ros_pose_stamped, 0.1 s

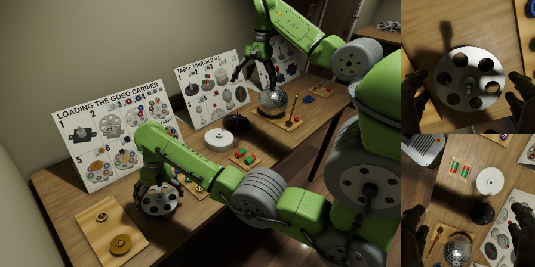R 649 38 309, 0 2 -100, 70 71 1, 126, tips 18 -74 147, 18 74 147, -18 74 147, -18 -74 147. L 456 459 55, 3 0 -100, 4 -100 0, 123, tips 18 69 147, 18 -69 147, -18 -69 147, -18 69 147. Base. Camera -61 517 699, 74 -29 -61, -35 -94 2
right_pose: {position: {x: 0.6486, y: 0.0378, z: 0.3088}, orientation: {x: -0.378, y: -0.926, z: -0.008, w: 0.003}}
right_gripper: {position: 0.1261}
right_thumb: {thumb_x: 0.0184, thumb_y: -0.0738, thumb_z: 0.1467}
right_index: {index_x: 0.0184, index_y: 0.0737, index_z: 0.1467}
right_middle: {middle_x: -0.0184, middle_y: 0.0737, middle_z: 0.1467}
right_ring: {ring_x: -0.0184, ring_y: -0.0736, ring_z: 0.1467}
left_pose: {position: {x: 0.4565, y: 0.4589, z: 0.0549}, orientation: {x: -1.000, y: -0.018, z: -0.014, w: 0.001}}
left_gripper: {position: 0.1227}
left_thumb: {thumb_x: 0.0183, thumb_y: 0.0692, thumb_z: 0.1466}
left_index: {index_x: 0.0184, index_y: -0.0694, index_z: 0.1470}
left_middle: {middle_x: -0.0184, middle_y: -0.0691, middle_z: 0.1468}
left_ring: {ring_x: -0.0184, ring_y: 0.0695, ring_z: 0.1468}
base: {forward: 0.0000, left: 0.0000, turn_left: 0.000}

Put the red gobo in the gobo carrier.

right_pose: {position: {x: 0.6484, y: 0.0376, z: 0.3088}, orientation: {x: -0.378, y: -0.926, z: -0.008, w: 0.003}}
left_pose: {position: {x: 0.4565, y: 0.4590, z: 0.0698}, orientation: {x: -1.000, y: -0.018, z: -0.013, w: 0.001}}
left_gripper: {position: 0.1225}
left_thumb: {thumb_x: 0.0183, thumb_y: 0.0691, thumb_z: 0.1465}
left_index: {index_x: 0.0184, index_y: -0.0696, index_z: 0.1471}
left_middle: {middle_x: -0.0184, middle_y: -0.0690, middle_z: 0.1468}
left_ring: {ring_x: -0.0184, ring_y: 0.0695, ring_z: 0.1469}
